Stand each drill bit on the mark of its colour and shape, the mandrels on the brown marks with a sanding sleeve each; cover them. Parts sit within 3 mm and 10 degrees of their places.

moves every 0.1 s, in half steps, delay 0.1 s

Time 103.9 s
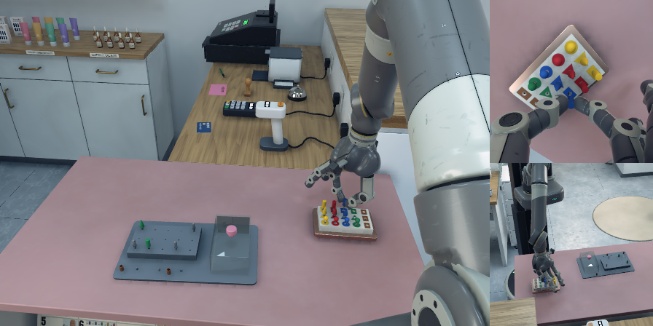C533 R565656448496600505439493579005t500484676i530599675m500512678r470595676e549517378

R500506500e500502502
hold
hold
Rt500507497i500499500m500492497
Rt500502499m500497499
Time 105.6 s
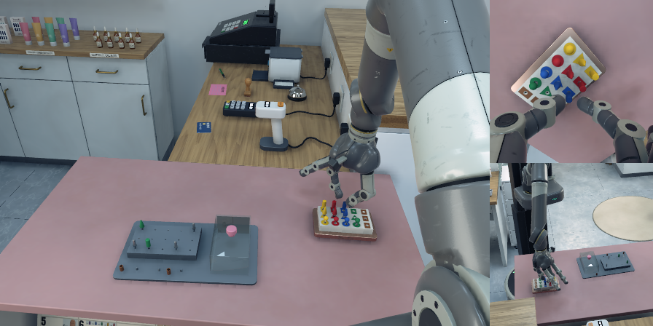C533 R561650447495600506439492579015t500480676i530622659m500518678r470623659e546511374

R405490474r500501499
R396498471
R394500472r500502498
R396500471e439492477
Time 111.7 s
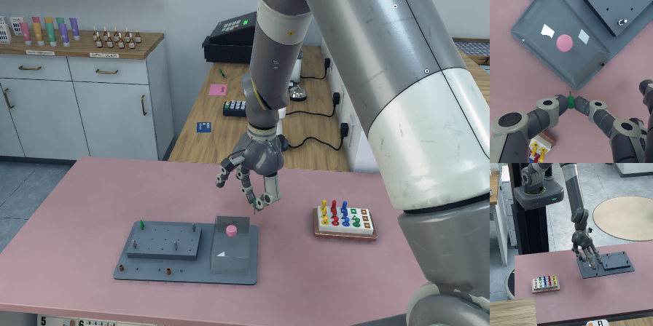C533 R512643433495600506439493579005t500484676i530597675m500512678r470595676e521503360

R606500526e553502524
R606500526e553504522
R606502526e553506522
R606500526e553510522
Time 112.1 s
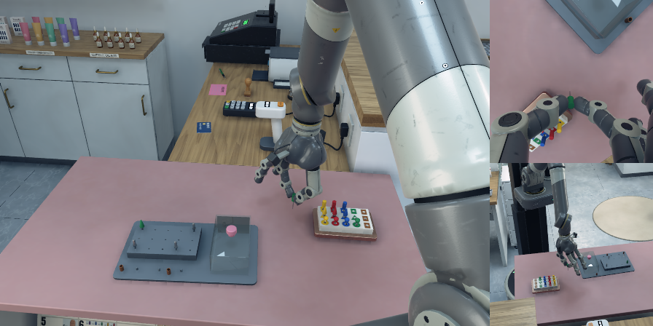C533 R535643438495600505439493579005t500484676i530595676m500512678r470595676e533504365

R606500528e553510522
R604500527e553514520
R599500525e550516519
R591506522e544518519
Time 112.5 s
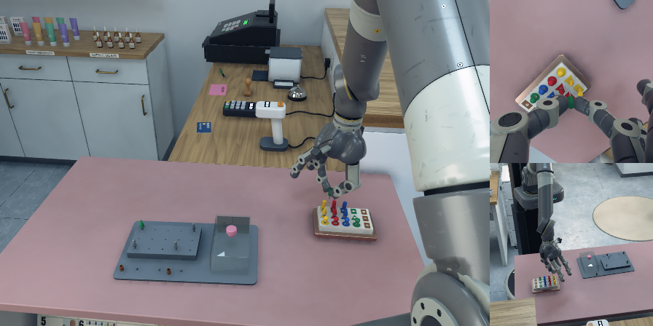C533 R558643444495600505439493579005t500484676i530595676m500512678r470595676e544507370

R577514520e539522522
R554528514
R531536509
R512534503
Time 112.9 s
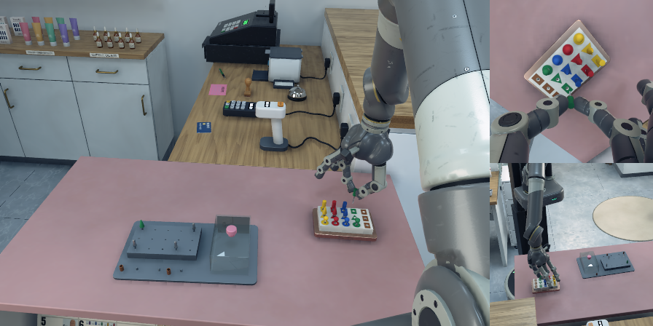C533 R571649447495600505439493579005t500484676i530595676m500512678r470595676e551513375

R502524500502500500500
R500514500
R500506500
hold
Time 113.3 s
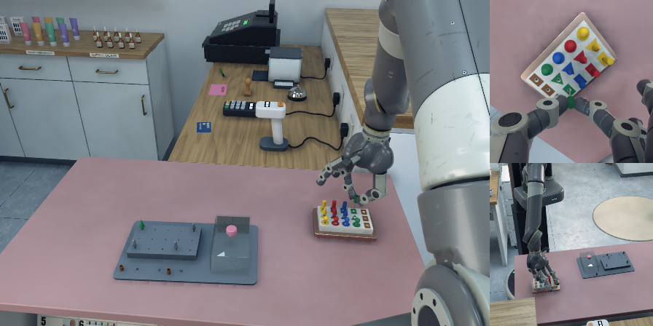C533 R571652448495600506439493579005t500484676i530595676m500512678r470595676e552515376

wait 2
R500502500
R500504500
R500508500
R500510500
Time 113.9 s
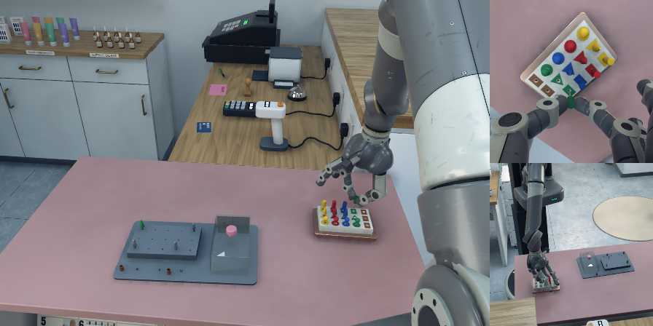C533 R571653448495600506439492579005t500484676i530595676m500512678r470595676e552515377

R500514498
R500516498
R500514500
R500510500
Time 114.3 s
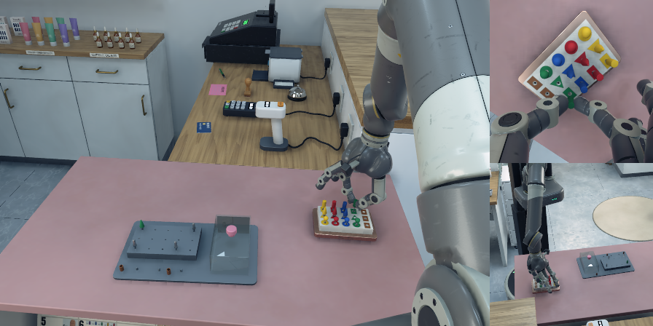C533 R571656447495600506438493578005t500484676i530595676m500512678r470595676e553517378

R500506500
hold
hold
hold
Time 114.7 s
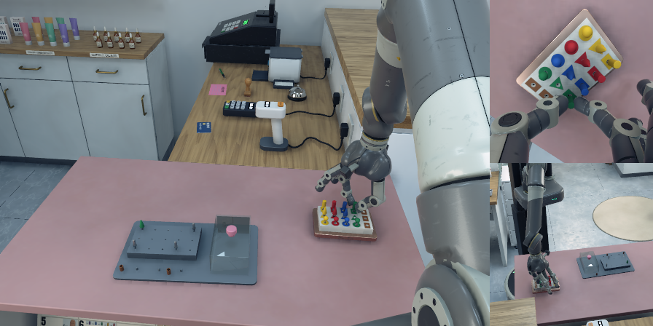C533 R571657448495600506439493579005t500484676i530595676m500512678r470595676e553518378

Rt500504498m500495498
Rt500501500m500499500
Rt500498500m500501500
Rt500497500m500502500
Rt500496500m500503500
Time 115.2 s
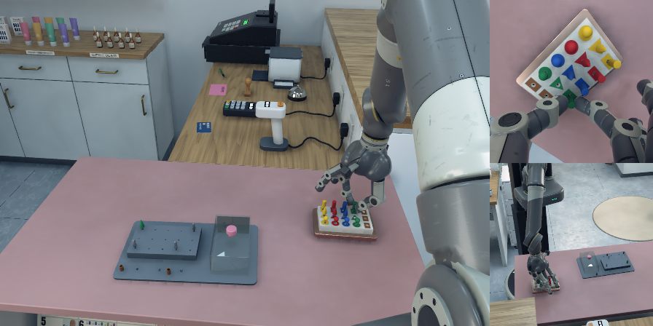C533 R571657448495600506439492579008t500483676i530595676m500514678r470595676e553518378

hold
Rt500499500i500508496m500503500r500509496
Ri500519490r500517491
R500492500i500520488r500517490
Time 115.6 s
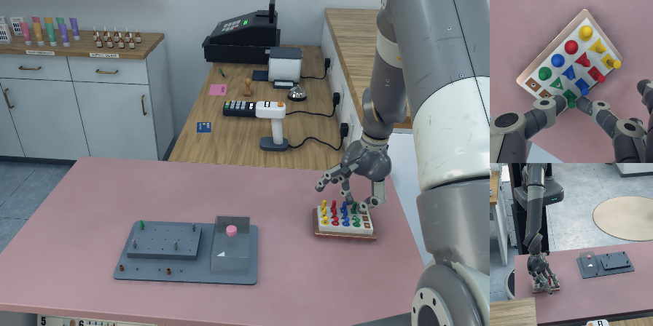C533 R571657448495600506439492579014t500480676i530599674m500517678r470600674e553518378

R500476500i500516489r500516489
R486466498500498500500i500510491r500514489
R461464494500496500500i500512490r500511492
R433472491498494500500t500499500r500507495
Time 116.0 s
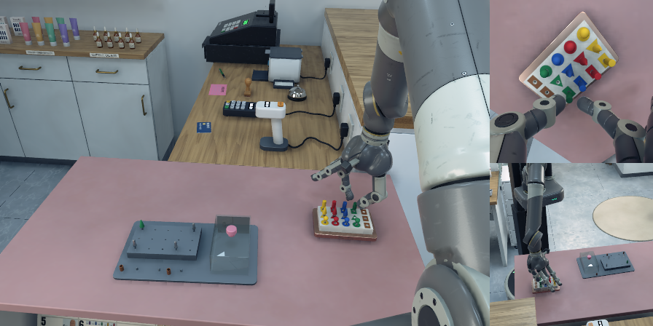C533 R569652447495600506438492578015t500480676i530616665m500518678r470619661e550513375

R408486490498492500500i500507494
R396498489500492498500
R394500488500492498500r500500499e438492487
R394500486500492500500e440496487
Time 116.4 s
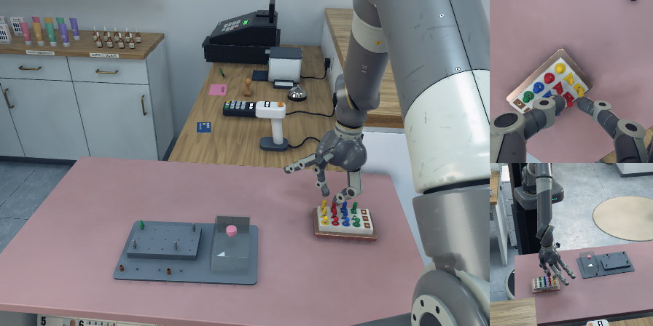C533 R549649445496600506434493574016t500479676i530624657m500518678r470623658e539510372

R394500488500492500500r500503497e444498486
R396500487500492500500e448500488
R394500488500492500500r500505496e448502488
R394500488500492502500r500505496e448504488
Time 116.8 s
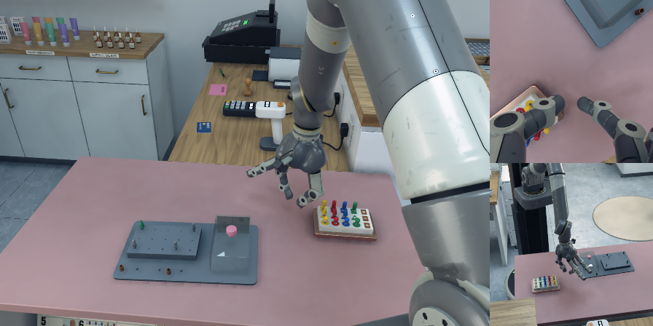C533 R525649442495600505429493570016t500479676i530624657m500518678r470622660e527510369

R394500488500490502500r500503497
R396500487500490500500r500500499
R396500487500492500500r500501499
R394498488500492500500r500503497
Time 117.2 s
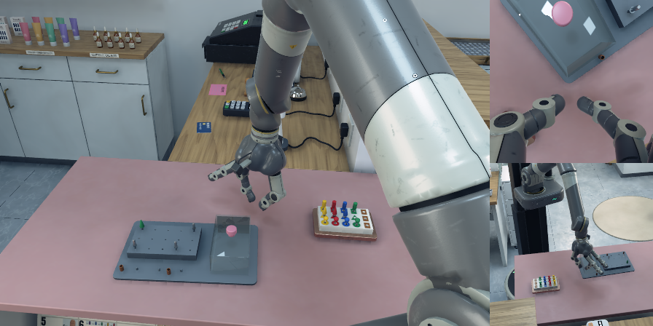C533 R502650439495600505425493565016t500479676i530624657m500518678r470622660e515512366

R394498488500492500500
R396500487500492500500
R396500487500492500500
R394500488500492502500
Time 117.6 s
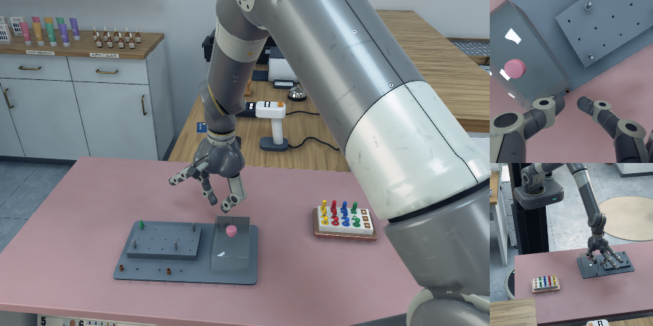C533 R479649437495600504421493561016t500479676i530624657m500518678r470622659e505516363

R394500488500492502500
R398500487500492500500
R402500487500492500500e452534485
R410502490500492502500
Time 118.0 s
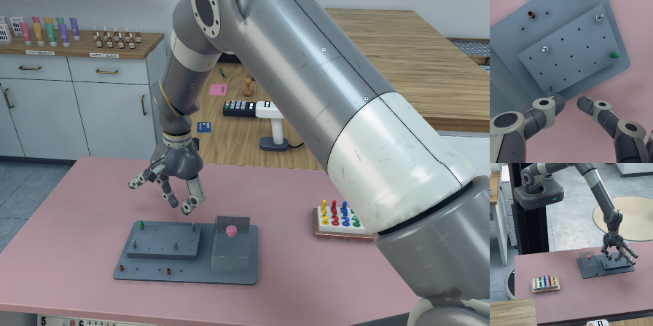C533 R456649434495600504417494556016t500479676i530624657m500518678r470622659e494523360

R423502493500494502500
R439506493500494502500
R455514493
R472518497
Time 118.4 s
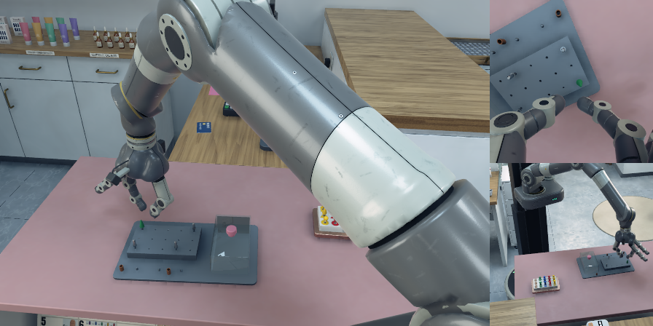C533 R440650432494600503415493552016t500479676i530624657m500518678r470622659e488530360

R488518499502498500500
R498512500
hold
hold
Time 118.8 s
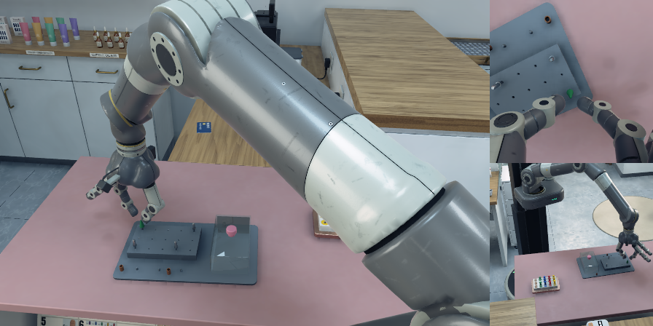C533 R437654432494600504414493551016t500479676i530624657m500518678r470622659e487532360

hold
R500510502
R500520504
R502526502
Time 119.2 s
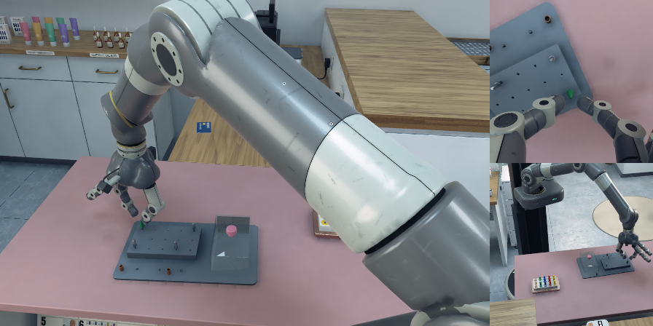C533 R437655432494600504414493551016t500479676i530624657m500518678r470622659e487534360

R500526502
R500522500
R500514500
R500506500
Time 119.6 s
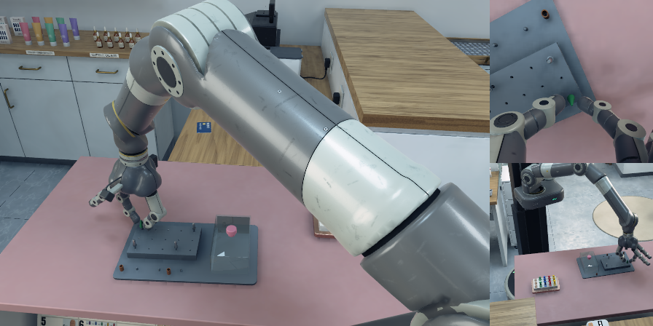C533 R437660433494600504414493551016t500479676i530624657m500518678r470622659e486536361

hold
hold
Rt500504500m500495500r500502498
Rt500505500m500494500
Rm500494500
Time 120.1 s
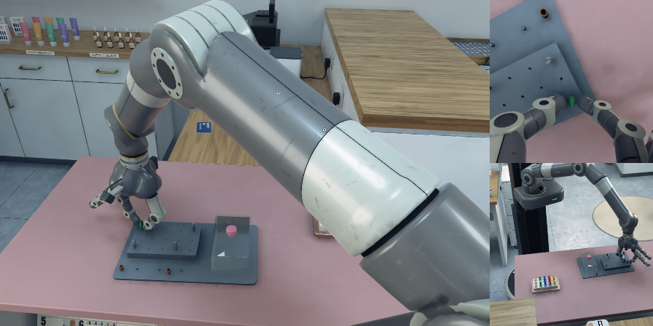C533 R437661433494600504414493551012t500481676i530624657m500516678r470622660e486537362

Rt500505500m500494500r500503497
Rt500505500m500494500
Rt500501499m500496498
Rt500504498i500498502m500492496r500502498
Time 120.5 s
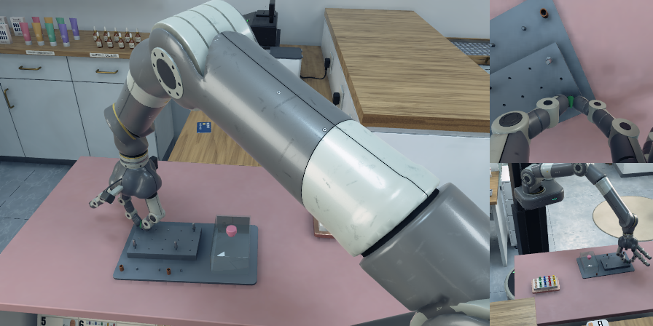C533 R437661433494600504414493551004t500485676i530624657m500512680r470621660e486536362

R500500498498502500500t500506497i500494505m500488494r500497502
R500498500t500507497i500490508r500494505
R502484500t500508497m500488495r500493505
R502468500500498500500i500492506r500495503
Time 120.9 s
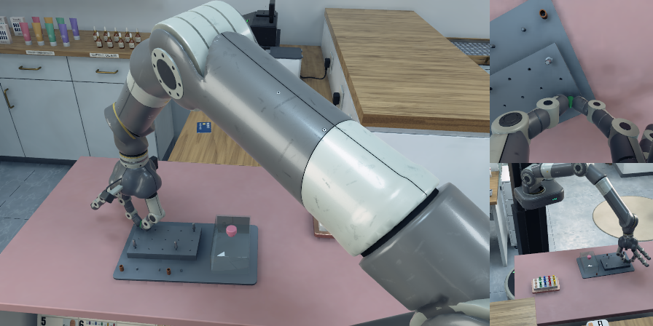C533 R437661433494600503415493552003t500485676i530617663m500511678r470614666e487536362

R510448499500494500500i500492505r500496503
R522436502500488500500i500492505r500493504
R553440504500482500500i500492505r500493504
R581456507500480500500i500492505r500496502
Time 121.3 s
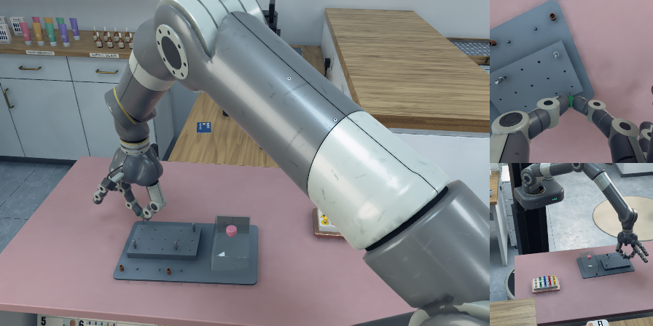C533 R441649433493600503411493546003t500485676i530608670m500511678r470607671e492525360

R600476509500478500500i500492505r500495503e553448506
R603490507498476500500r500495503
R603496507498476498500
R606498508500478498500
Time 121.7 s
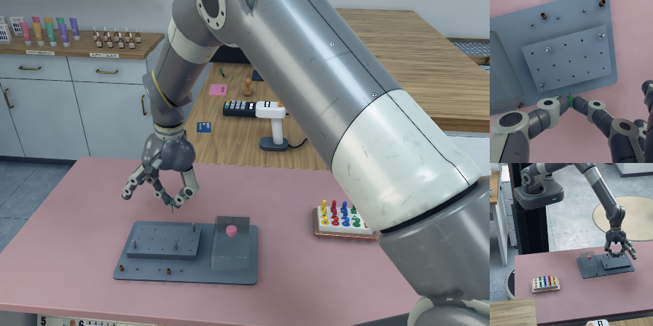C533 R462644434493600502405492529003t500485676i530599675m500511678r470601674e505515362

R605500506500478500500
R603500507498478500500
R603500507498478498500
R603500507500478498500
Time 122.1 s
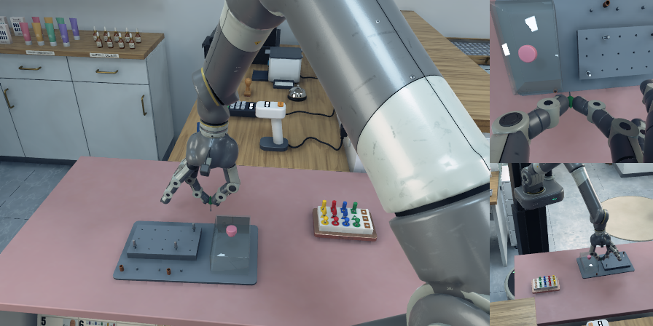C533 R485644436492600501401492512003t500485676i530599675m500511678r470599675e519510366

R603500507500476500500e555486510
R604500509500476500500
R604502509498478500500
R603500507498478500500
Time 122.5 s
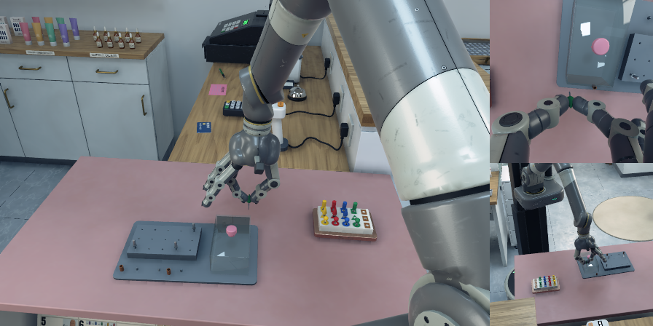C533 R508644437493600500400493494003t500485676i530599675m500511678r470599675e532507368

R605498506500478500500
R603500507500478498500
R603500507500478498500
R604502509500478500500
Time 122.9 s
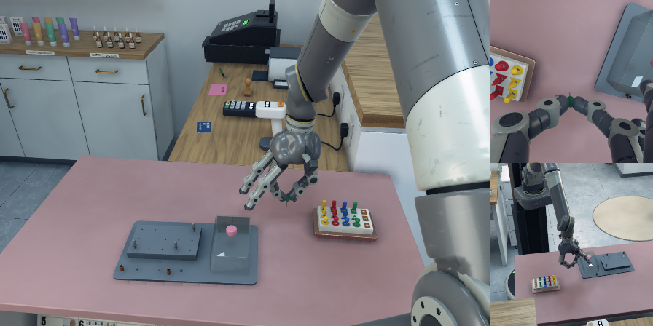C533 R531644438493600498403493477003t500485676i530599675m500511678r470599675e546506369

R604500509500478500500
R603500507500478500500
R595500507500478500500e549508505
R591504506500480500500e543510505
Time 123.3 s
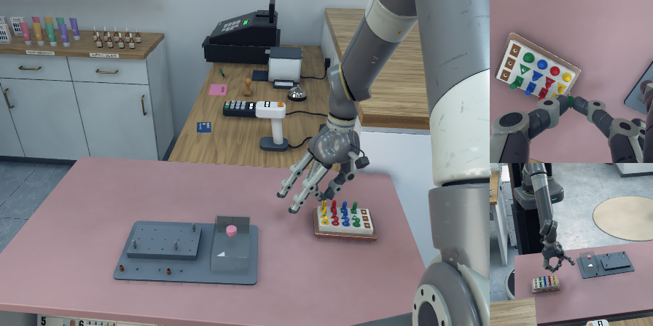C533 R554644440493600497408492460003t500485676i530599675m500511678r470599675e558508370

R577514503500484498500
R563524503500486498500
R539530504500490500500
R516534502500494500500
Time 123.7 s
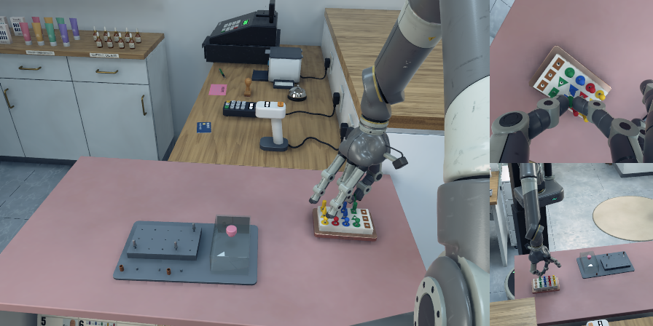C533 R569648441494600496414492449003t500485676i530599675m500511678r470599675e566512373

R504528500
R500520498
R500510500
R500502500502500500500
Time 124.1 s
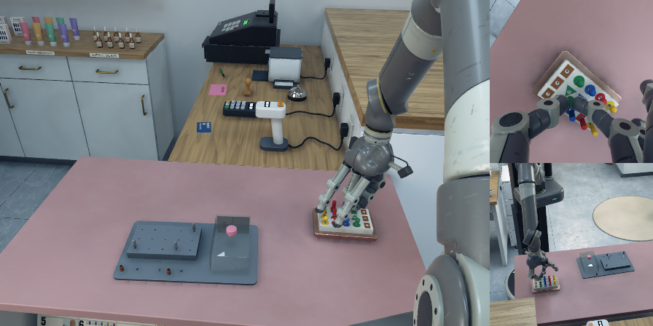C533 R571654441494600496415492448003t500485676i530599675m500511678r470599675e567515375

hold
hold
hold
hold
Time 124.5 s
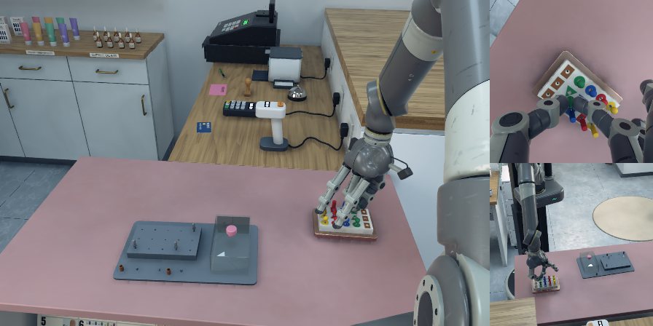C533 R571654441494600496415493448003t500485676i530599675m500511678r470599675e567514374

R498502502
R496504502
R498508500500498500500
R500510500
R500514500
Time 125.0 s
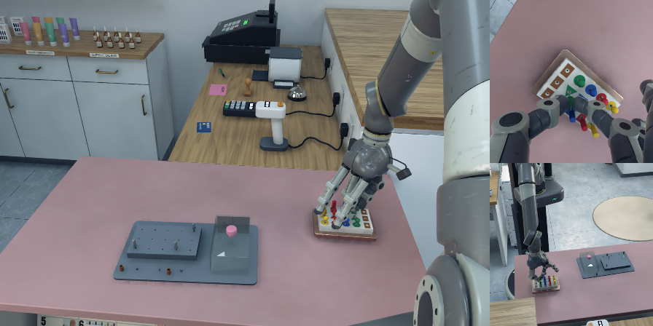C533 R570655441494600496416493447003t500485676i530599675m500511678r470599675e567516375

R500516500
R500514500
R500510502
R500506500
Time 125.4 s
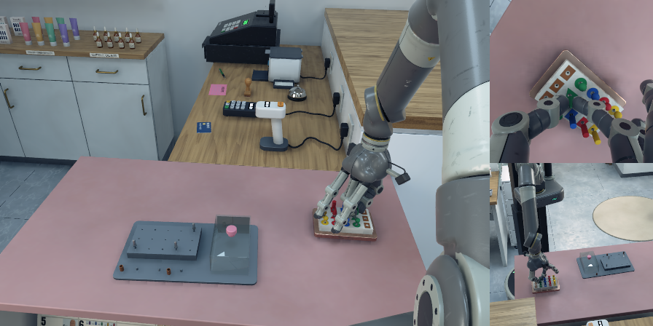C533 R570658441494600496416493447003t500485676i530599675m500511678r470599675e567517377

hold
hold
hold
Rt500504499m500494498
Rt500499500m500499500
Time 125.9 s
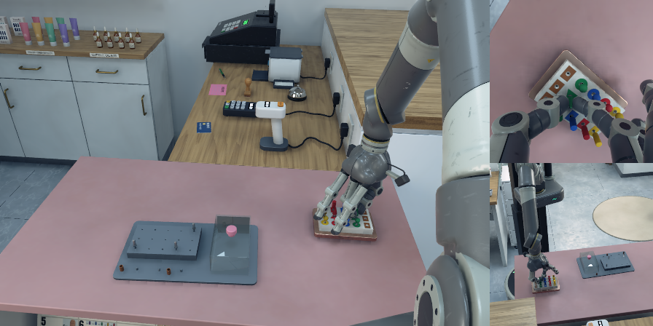C533 R570659441494600496416493447003t500485676i530599675m500511678r470599675e567518377

Rt500498500m500501500
Rt500497500m500503500
Rt500497499m500504499
Rt500497500
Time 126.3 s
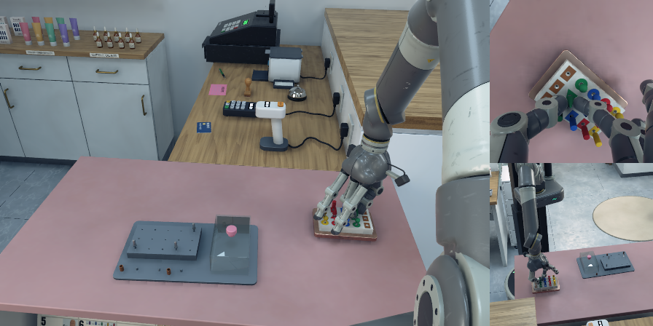C533 R570659441494600496416493447009t500482676i530599675m500514678r470599675e567518377

Rt500499500i500511494m500504500r500510494
Ri500518488r500515491
R500492500i500517488r500515490
R500478500i500508494r500512491
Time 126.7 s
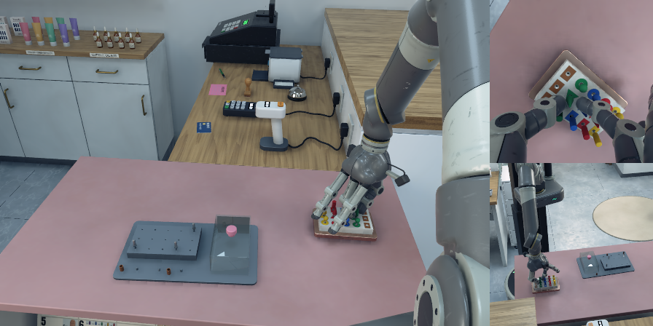C533 R570658441494600496416493447013t500481676i530612668m500517678r470614666e567517376

R492462499500504500500i500507495
R477450496500510500500i500506495
R453456491498514500500i500505496r500507495
R422474487498518500500i500507493r500505496
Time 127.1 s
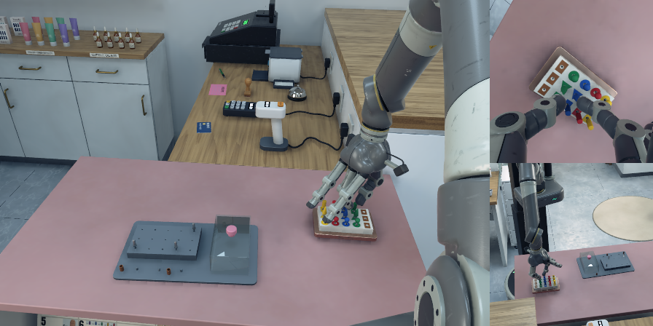C533 R565649440493600497412493453013t500481676i530618662m500517678r470617664e564511372

R403490483500522500500r500505496
R399498481500524500500i500504496r500506495
R401498481500524500500i500503497e435488491
R401500479500522500500i500503497
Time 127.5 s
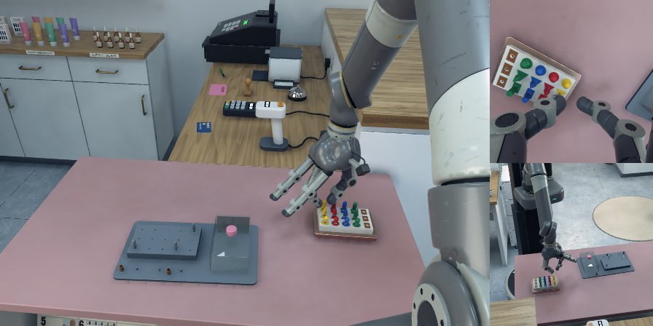C533 R543648436493600498405493469013t500481676i530620661m500517678r470623659e551507370

R399500481500522500500
R399500481500522500500i500503497
R399500481500522500500i500503497
R399500479498522500500i500503497
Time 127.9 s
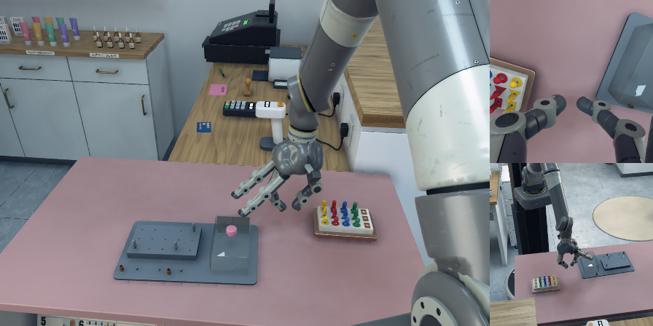C533 R521648432493600499401493486013t500481676i530617663m500517678r470624658e537505368

R399498481500522500500
R399498481500522500500
R399500481500522500500
R401500481500522502500i500506495e435508481
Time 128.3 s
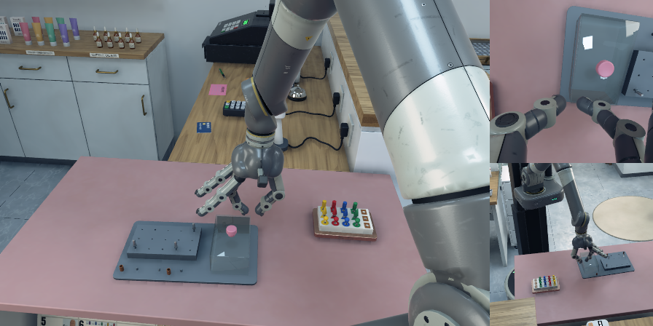C533 R499647428493600500400493503013t500481676i530616665m500517678r470624658e524506364

R399500481500522502500e435508479
R399500481500522500500
R399500481500522500500i500505496
R399500481500524500500t500499500i500505496
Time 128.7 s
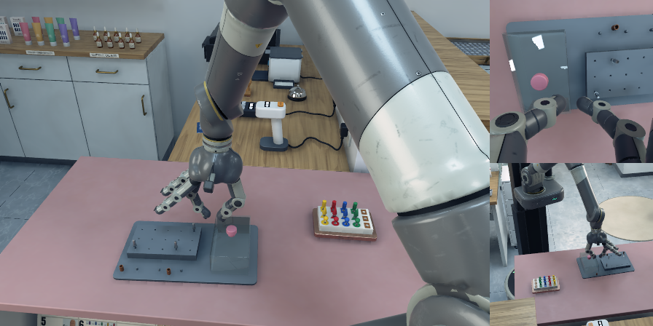C533 R477647424493600501402493521013t500481676i530619662m500517678r470624658e510509360

R399498479500522500500i500505496
R401498479502522500500i500504496
R403500481502522500500
R410500484500520502500
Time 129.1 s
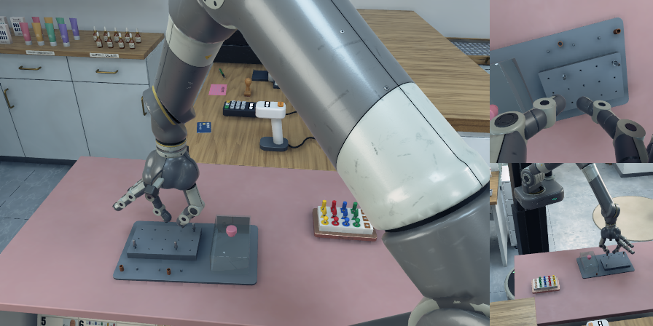C533 R455647420494600502408494538014t500480676i530623658m500517678r470624658e497513354

R418504485500518502500
R430508488500516500500
R446514488500512500500
R465524492500508502500
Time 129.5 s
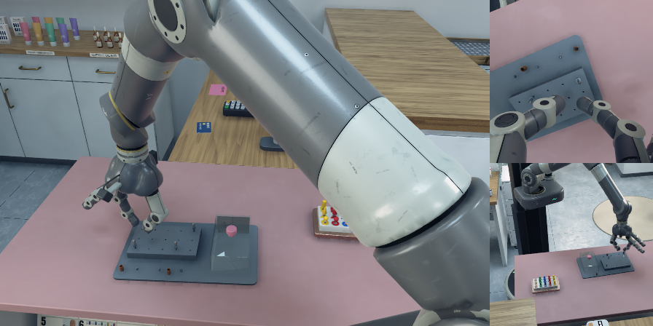C533 R439649417495600502413494549014t500480676i530625657m500517678r470624658e488520351

R482526498502506502500
R492522499
R498512498e494508497
Re496504496
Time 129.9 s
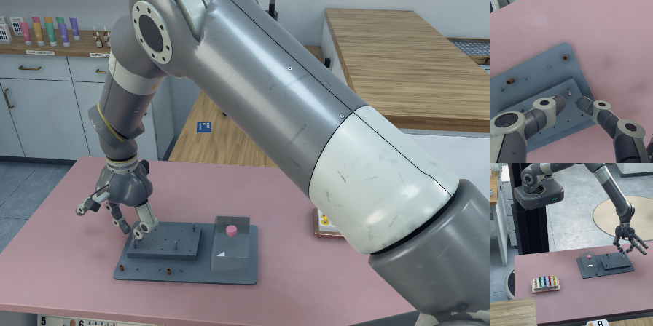C533 R436654416494600503415493551014t500480676i530625657m500517678r470624658e485523351

hold
hold
hold
R500510500
R502520500
